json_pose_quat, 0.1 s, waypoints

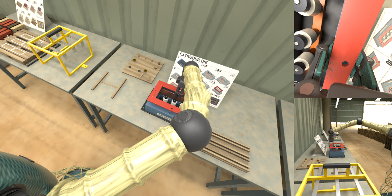R 889 -532 108, 0 5 -100, 99 -11 -1, 41. Base. Camera 252 -478 863, 55 15 -82, 34 -94 5
{"arm": {"position": [0.889, -0.532, 0.108], "rotation": [0.018, -0.745, -0.666, -0.014], "gripper": 0.041}, "base": [0.000, 0.000, 0.000]}

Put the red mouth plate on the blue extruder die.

{"arm": {"position": [0.890, -0.534, 0.109], "rotation": [0.019, -0.745, -0.666, -0.012], "gripper": 0.051}, "base": [0.000, 0.000, 0.001]}
